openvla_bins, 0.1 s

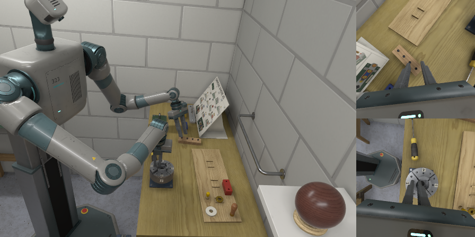R -105 229 1345, -8 73 68, 100 8 4, 12. L 31 95 1658, 23 94 27, -67 35 -65, 35. Camera 1043, 8 -83 -54

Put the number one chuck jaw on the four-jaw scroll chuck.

128 129 129 128 128 128 1 128 128 128 128 128 128 70
